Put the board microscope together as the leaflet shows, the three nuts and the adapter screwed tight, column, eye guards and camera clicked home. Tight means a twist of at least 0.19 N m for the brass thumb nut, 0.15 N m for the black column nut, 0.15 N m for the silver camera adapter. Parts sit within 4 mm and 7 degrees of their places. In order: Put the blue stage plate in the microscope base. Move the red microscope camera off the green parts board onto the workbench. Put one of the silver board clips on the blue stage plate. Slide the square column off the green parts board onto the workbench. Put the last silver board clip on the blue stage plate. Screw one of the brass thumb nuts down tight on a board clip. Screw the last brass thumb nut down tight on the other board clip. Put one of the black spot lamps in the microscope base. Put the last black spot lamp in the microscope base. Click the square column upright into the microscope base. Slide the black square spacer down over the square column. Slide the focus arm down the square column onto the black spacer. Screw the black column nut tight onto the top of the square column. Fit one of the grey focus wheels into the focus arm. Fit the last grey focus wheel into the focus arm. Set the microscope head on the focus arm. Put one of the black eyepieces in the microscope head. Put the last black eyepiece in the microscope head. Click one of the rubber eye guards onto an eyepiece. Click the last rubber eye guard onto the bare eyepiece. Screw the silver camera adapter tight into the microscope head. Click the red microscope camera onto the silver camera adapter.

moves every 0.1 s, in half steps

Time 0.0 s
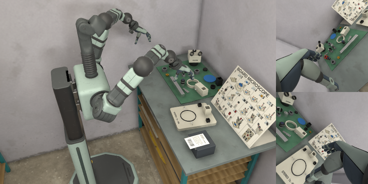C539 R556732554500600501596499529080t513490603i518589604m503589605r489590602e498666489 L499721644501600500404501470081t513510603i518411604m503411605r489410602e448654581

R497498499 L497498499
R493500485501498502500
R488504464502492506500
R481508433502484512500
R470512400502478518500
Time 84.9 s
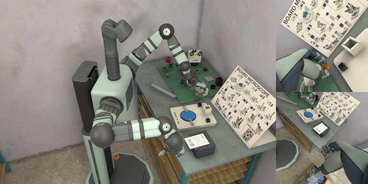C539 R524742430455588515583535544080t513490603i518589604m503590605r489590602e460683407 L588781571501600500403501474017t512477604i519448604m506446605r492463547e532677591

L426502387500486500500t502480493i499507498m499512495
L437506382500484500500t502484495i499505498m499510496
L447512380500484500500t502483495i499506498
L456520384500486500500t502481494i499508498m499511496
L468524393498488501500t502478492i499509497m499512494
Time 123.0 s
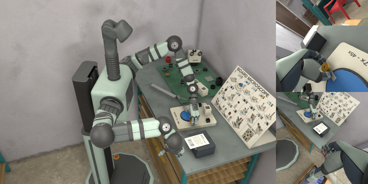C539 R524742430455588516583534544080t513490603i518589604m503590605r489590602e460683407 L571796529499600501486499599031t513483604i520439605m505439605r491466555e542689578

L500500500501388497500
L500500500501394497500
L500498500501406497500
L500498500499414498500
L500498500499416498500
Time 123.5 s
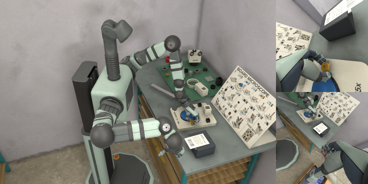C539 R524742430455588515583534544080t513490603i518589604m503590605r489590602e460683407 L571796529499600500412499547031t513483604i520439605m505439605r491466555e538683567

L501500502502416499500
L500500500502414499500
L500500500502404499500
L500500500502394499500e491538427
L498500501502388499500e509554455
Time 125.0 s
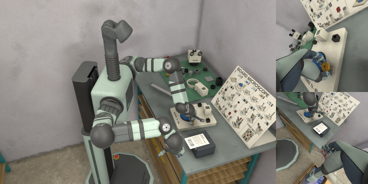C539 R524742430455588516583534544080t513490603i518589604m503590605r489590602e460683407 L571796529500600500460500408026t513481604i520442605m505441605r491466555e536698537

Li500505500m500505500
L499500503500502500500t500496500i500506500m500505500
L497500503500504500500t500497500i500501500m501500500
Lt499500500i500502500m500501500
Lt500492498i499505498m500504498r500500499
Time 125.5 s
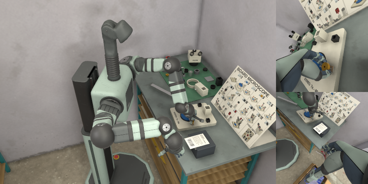C539 R524742430455588515583534544080t513490603i518589604m503590605r489590602e460683407 L571796529500600501458501409021t513478604i520444606m505444606r491466555e536698537

L499500503499504498500t501483495i498511497m499509497r500500497
L499500503499522498500t502477492i498514495m499512495
L499498503500546500500
L499498503498574501500t502477492i498513496m500511496r500500498
L499498503498598501500t501484495i498509497m501508497r500500498
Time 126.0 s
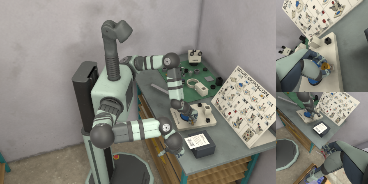C539 R524742430455588516583534544080t513490603i518589604m503590605r489590602e460683407 L571796529501600500423500436017t513476604i521447605m504446605r491466552e535693539

L499498503498608501500t501483494r500500498e506460553
L499500503498608501500t501481493i498510496m500509496r500500498
L499500503498600501500t501478492i498512496m500510496r500499498
L499498503500588500500t502477492r500499498
L498498501500582500500r500499498e513490586
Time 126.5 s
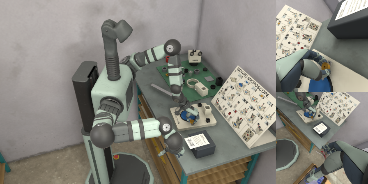C539 R524742430455588516583534544080t513490603i518589604m503590605r489590602e460683407 L571796529500600500403500522017t514476604i521447605m505446605r491465549e538684558

L498498501498582501500m500511496
L500498500498584501500t501478492m500510496r500499499
L500498500498590501500t500485495i498509497m500508497r500499499
L500498500497602499500
L499498498496610499500t500482494i498510497
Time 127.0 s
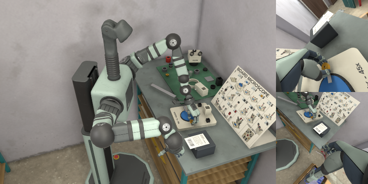C539 R524742430455588515583534544080t513490603i518589604m503590605r489590602e460683407 L571796529500600500453500588017t514477604i520447605m505446605r491464547e541686579

L500498500498612501500t501479492i498511496m499509496
L500498500498612501500t501476491i498512496m499510496
L499498498498612501500
L499498498500612500500
L497498499500612500500
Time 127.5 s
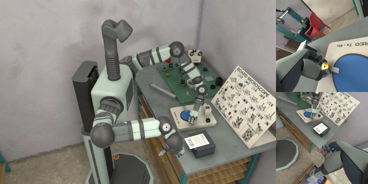C539 R524742430455588515583534544080t513490603i518589604m503590605r489590602e460683407 L571796529499600500553501585016t516476604i520446605m504447605r491464547e545696574

L498498501500612500500
L498498501500610500500t498478491
L498498501500610500500t496480493m501508497
L498498501500612500500t495479492i498514495m501509496
L497498503500600500500
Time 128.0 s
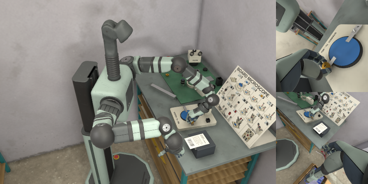C539 R524742430455588516583534544080t513490603i518589604m503590605r489590602e460683407 L571796529499600500600501507016t518475604i520445606m504448605r491464547e547710556

L497498503500582500500t494479492i498515495
L499498504500556500500t492479492
L498498501500526500500
hold
hold
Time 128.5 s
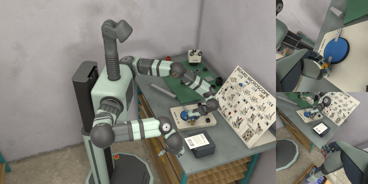C539 R524742430455588515583534544080t513490603i518589604m503590605r489590602e460683407 L571796530499600501593502464014t518474604i521449605m505445605r491464547e545713547

Lt490480492i497510497m500512495
L496498495499498498500t496490497i499504499m500507498
L496498493499494498500t502500500i501499500m500501500
L496498493497484499500t502501500i501499500m499500500
L496500495497472499500i500499500
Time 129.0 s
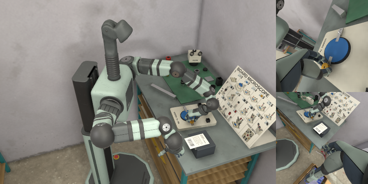C539 R524742430455588515583534544080t513490603i518589604m503590605r489590602e460683407 L571795529499600501596501471018t519475604i522447605m505443606r491464547e545713548

L497500497499450498500t499501500i499499500m500500499
L497500499499422498500t499501500m500499499
L498498501499406498500t498505500i499496500m500495500
L496498501499402498500t496507500i499494499m500495500r500501504
L497498503499404498500t495507500i499493499r500502505
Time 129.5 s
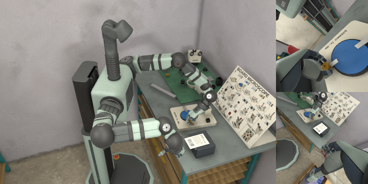C539 R524742430455588516583534544080t513490603i518589604m503590605r489590602e460683407 L571796529501600501589499546029t517481604i521441605m505439605r491465549e547706560

L497498503500404500500t496503501i499496500m501499500r500502506
L498498501500412500500t497500500i500499500r500501504e494462554
L498498501500428500500i500501500r500500503
L499498503500454500500r500500502
L499500503500480500500
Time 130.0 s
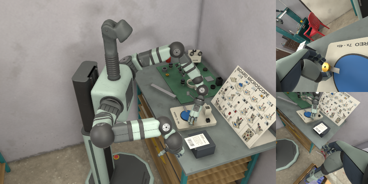C539 R524742430455588515583534544080t513490603i518589604m503590605r489590602e460683407 L571796529500600501544499590031t513482604i520439605m506439605r491466555e545696572

hold
hold
hold
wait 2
L496498501
hold
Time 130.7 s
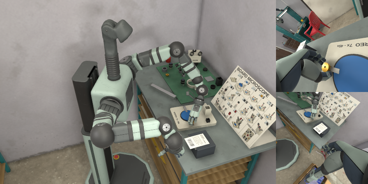C539 R524742430455588515583534544080t513490603i518589604m503590605r489590602e460683407 L571796529500600501544499590031t513482604i520439605m506439605r491466555e545696572

hold
hold
L497500503499500496500t500497500i500503500m500504500
L497500505498500492500t500496500i500504500m500506500
L497500505498502494500i500504500
Lt500496500i500504500m500506499
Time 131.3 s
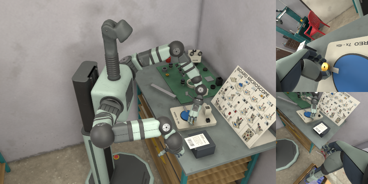C539 R524742430455588515583534544080t513490603i518589604m503590605r489590602e460683407 L571796529503600500544499590023t513479604i520443605m506444606r491466555e545694572

Li500504500m500506499
Lt500501500i500504500m500501499
L499498503500502500500i500504500
Lt500495499i499501500m499503499
L499500503500502500500t501484496i499506498m499509497r500500499
L499500503500504500500t501480494i498508497m499511496r500500497
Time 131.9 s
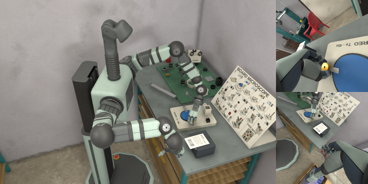C539 R524742430455588516583534544080t513490603i518589604m503590605r489590602e460683407 L571796529503600500545499589019t513477604i520446605m505446605r491466555e545695572

L499498503500506500500i499509497
L501498504500510500500
L502498506499522498500r500500498
L502498506497536499500t500482494m500511496r500500498
L504498505498550501500t500480493i498510497m500513495r500500498
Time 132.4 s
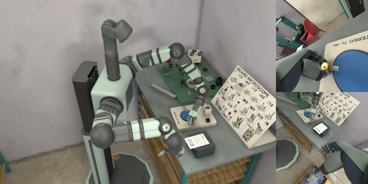C539 R524742430455588516583534544080t513490603i518589604m503590605r489590602e460683407 L571796529503600499560499580017t515476604i520446605m504446605r491466551e546697570

L501498504500562500500t499478492i498512496m500514494r500499498
L501498504500568500500t499477491i498514495r500499498
L499500504500568500500r500499498
L499500504500568500500t496478491i497516494r500499498
L499498504500566500500
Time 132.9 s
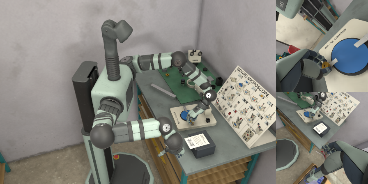C539 R524742430455588516583534544080t513490603i518589604m503590605r489590602e460683407 L572796529502600497595499532014t520473603i521444605m503449605r491465548e547706560

L499498504500558500500t491480492r500499499
L500498506500546500500t488480492i498517494
L498498507502526499500t486481492i498518494
Lt485481492m502510495
L501498504t485481492i498515495m502513494
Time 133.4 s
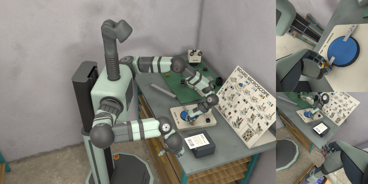C539 R524742430455588515583534544080t513490603i518589604m503590605r489590602e460683407 L571796529501600498600499500013t521473603i520446605m503448605r491464547e546709554

hold
Lt491484494i499510496m500510495
L501500502497500499500t496495498i500503499m499504498
L497498497497498499500t503500500i500497501m499502500
Lt502501500m499501500
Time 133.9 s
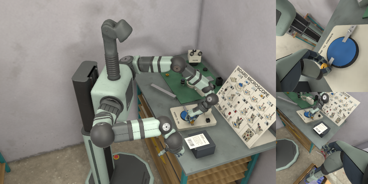C539 R524742430455588515583534544080t513490603i518589604m503590605r489590602e460683407 L571796530501600497600499500015t520474603i520447605m504444606r491464547e546709554

L497498497500504500500t501501500i500498500
Lt500501500i500498500m499501499
Lt499503500i499497500m500498499
Lt496507500i499494500m500494499r500501502
Lt492508501i500495500m501494500r500501504
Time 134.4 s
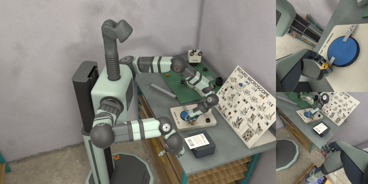C539 R524742430455588515583534544080t513490603i518589604m503590605r489590602e460683407 L571796529501600497600499499023t521478604i519442605m504442605r491464547e546709554

Li501498500m501497500r500501504
Lt495502501r500501505
L497500503500496500500m501500500r500501504
L497500503500492500500r500501504
L499498503501480497500
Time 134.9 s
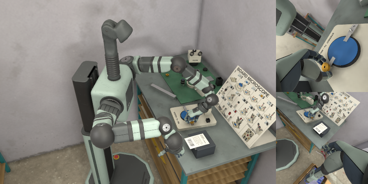C539 R524742430455588516583534544080t513490603i518589604m503590605r489590602e460683407 L571796529501600497600499501031t513483605i520439605m505439605r491466554e546709554

L499498503501462497500
L497498503502436499500t499500500
L496498501504416499500
L498498501504406499500
L498498501500406500500e496462558
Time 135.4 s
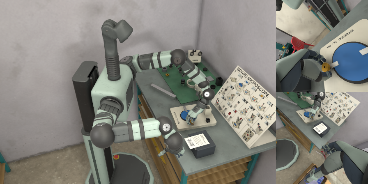C539 R524742430455588515583534544080t513490603i518589604m503590605r489590602e460683407 L571796529503600502580497560031t513483605i520440605m505439605r491466555e546700563

L499498503500420500500
L499498503500438500500
L499498503500466500500
L499498503500490500500
hold
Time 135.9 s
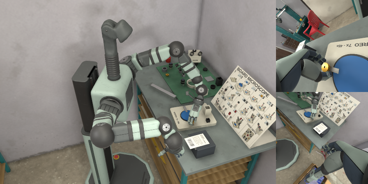C539 R524742430455588516583534544080t513490603i518589604m503590605r489590602e460683407 L571795529501600503543497590031t513483605i520440605m505439605r491466555e545694571

hold
L498500501495500497500t500497500i500502500m500502500
L498502501t500494500i500505500m500505500
L497502503497502499500t500494500i500505500
Lt500494500i500505500m500505500
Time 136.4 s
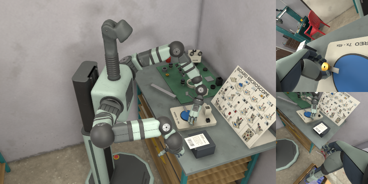C539 R524742430455588515583534544080t513490603i518589604m503590605r489590602e460683407 L571796529502600500544499590023t513478605i520443605m505443605r491466555e545695572

Lt500500499i500505500m500505500
L498498501499502498500m500501500
Lt501488497i499504499m500504498r500500499
L499500503500502500500t502477493i498508497m499508496r500500497
Lt503470489i498512495m499511495
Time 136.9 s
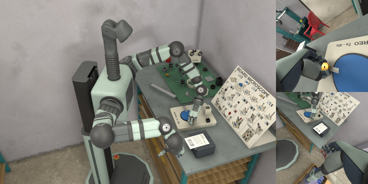C539 R524742430455588516583534544080t513490603i518589604m503590605r489590602e460683407 L571796529503600500545498589018t513477604i520446606m505445605r491466554e545695572

L498498501498504501500t502472489
L499498503500506500500i498513495m500511495r500500498
L499498503500512500500r500500498
L499498503500524500500t501475490r500500498
L501498504500536500500i498514495r500500498
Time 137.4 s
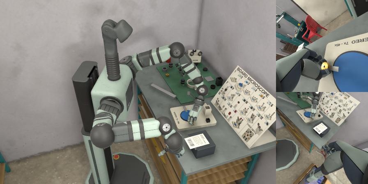C539 R524742430455588515583534544080t513490603i518589604m503590605r489590602e460683407 L571796529503600500554499584017t514475604i519445605m505446605r491466551e546696571

L501498504500550500500
L503498503498562501500t499475490r500499498
L503498501498566501500
L501500502499568498500t496476490i498515495r500499498
L499498503499568498500
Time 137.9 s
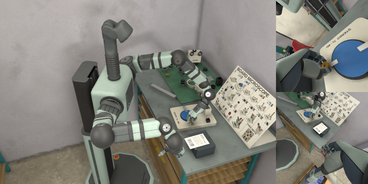C539 R524743430455588516583534544080t513490603i518589604m503590605r489590602e460683407 L572796529502600498590499543015t518473604i520443606m504447604r491465548e547704562

L499498503500566500500t494477490i498518494r500499499
L499500504500556500500t491477490m501509496
L500498506500544500500
L501498502500524500500t488479491i498516494m501512495
hold
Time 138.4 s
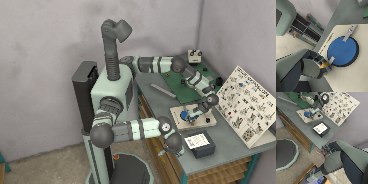C539 R524742430455588515583534544080t513490603i518589604m503590605r489590602e460683407 L572796529501600498600499500014t520472604i520445605m504445605r491464547e547710555

Lt488480491i499513495m500514494
Li499510497
Lt496486495i499507498m500512496
L498498492497498499500t497495499i499502500m500504499
L496498493497496499500t500501500i499499500m500501500
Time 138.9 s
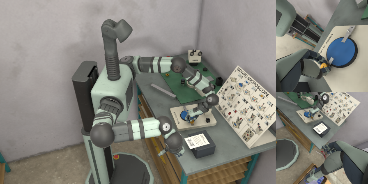C539 R524742430455588515583534544080t513490603i518589604m503590605r489590602e460683407 L572796530500600498600500499013t518472604i520449605m506443606r491464547e547710555

L496500493499498498500m500499500
L496500495499502498500t499500499i499499499
Lt498500500m500499500
Lt497502500i500498500m500497500
Lt495508500i500494500m500495499r500501502
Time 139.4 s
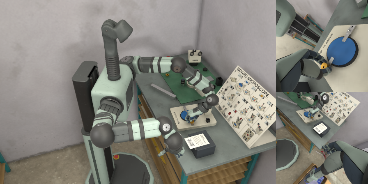C539 R524742430455588515583534544080t513490603i518589604m503590605r489590602e460683407 L572796530501600498600499498019t519475604i520445604m505441606r491464547e546709554

Lt493509500i500493500r500501504
L496498499i500493500m500499500r500501504
Lt498503500i500498500r500501505
L499492503t500503500i500497500m500498500r500501504
L499482503498502501500i500498501
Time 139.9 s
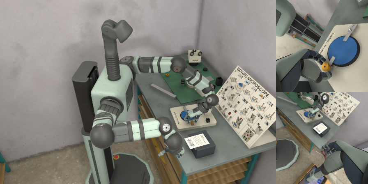C539 R524742430455588516583534544080t513490603i518589604m503590605r489590602e460683407 L571795529501600498600499499033t513483604i520438605m506438605r491466553e546709554

L499474503r500500502
L499472503
L499478503
hold
hold
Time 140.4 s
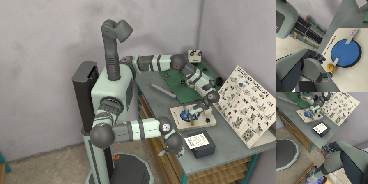C539 R524742430455588516583534544080t513490603i518589604m503590605r489590602e460683407 L571790529501600497600499498037t513485604i520436606m506436605r491466555e546705555

hold
L494496514504486499500
L490492528509472495500
L487488544517452493500
L485484557524436490500
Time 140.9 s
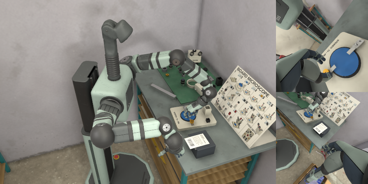C539 R524742430455588515583534544080t513490603i518589604m503590605r489590602e460683407 L570789534503600504598496519037t513485604i520436606m506436605r491466555e544699556

L483482566525426488500
L483484571525422488500e476436531
L483486573526420490500e477444539
L485488576526418490500
L485490576524418490500
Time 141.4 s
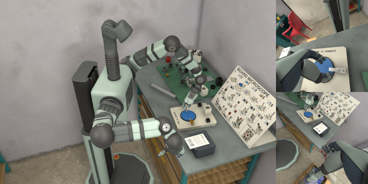C539 R524742430455588516583534544080t513490603i518589604m503590605r489590602e460683407 L566785556499594533553473580037t513485604i520436606m506436605r491466555e537682564

L486492576520418489500
L486496576518418490500
L486498576518418490500
L486498574518418490500
L486498574518416490500
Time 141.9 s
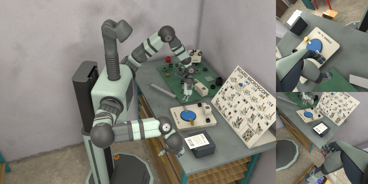C539 R524742430455588516583534544080t513490603i518589604m503590605r489590602e460683407 L562784575480590540487457589037t513485604i520436606m506436605r491466555e531673576

L485500576516416491500
L486500580515418489500
L485500585515418487500
L484498587513416488500
L482498588512416486500
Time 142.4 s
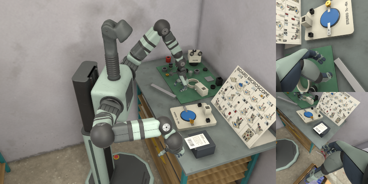C539 R524742430455588515583534544080t513490603i518589604m503590605r489590602e460683407 L558784596461588527424453545037t513485604i520436606m506436605r491466555e525668586

L481498590512418484500
L481498590511418482500
L480498588511418482500
L479500586510418480500
L480502588510420480500
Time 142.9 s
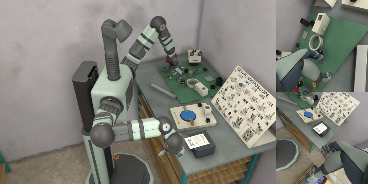C539 R524742430455588515583534544080t513490603i518589604m503590605r489590602e460683407 L552784622466594502412469465037t513485604i520436606m506436605r491466555e521667595

L476504590510422480500
L477506591512424477500
L477510591512426477500
L477514591512430477500
L477516587514434477500
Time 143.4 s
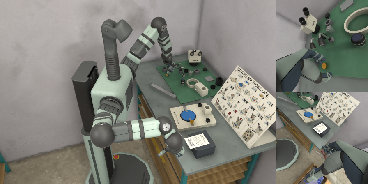C539 R524742430455588515583534544080t513490603i518589604m503590605r489590602e460683407 L547787644485599495446487417037t513485604i520436606m506436605r491466555e522672603

L479514578512442479500
L483512558510456484500
L489508537507472489500
L493502517504486494500
hold
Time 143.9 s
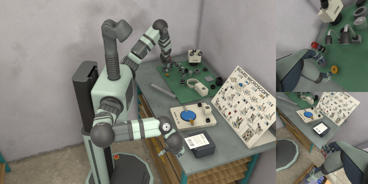C539 R524742430455588515583535544080t513490603i518589604m503590605r489590602e460683407 L544790658499600500479499402037t513485604i520436606m506436605r491466555e525678608

hold
hold
L500500500
hold
L498506501
L497518499499500498500
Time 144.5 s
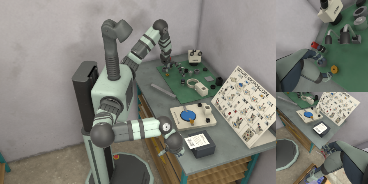C539 R524742430455588515583534544080t513490603i518589604m503590605r489590602e460683407 L544790658499600500479500402037t513485604i520436606m506436605r491466555e525679608

L499532498
L501542497
L499540498501500497500
L497532499
L497520499
